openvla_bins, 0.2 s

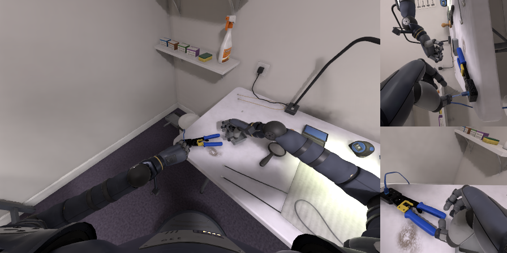R 169 40 633, -47 57 68, -30 -82 48, 10, tips 17 29 107, 18 64 107, 6 43 74, -10 40 66, -21 39 60. L -37 92 585, 14 -36 92, -97 13 20, 8, tips 15 -30 124, 15 -63 125, 7 -43 74, -10 -40 66, -22 -39 60. Base. Head 2 50. Camera 1323, 0 -65 -76

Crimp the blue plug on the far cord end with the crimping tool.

132 135 131 122 128 141 26 128 128 128 128 128 128 128 128 128 128 128 128 128 128 128 128 128 128 128 128 128 23 128 128 128 128 128 128 128 128 128 128 128 128 128 128 128 128 128 128 128 128
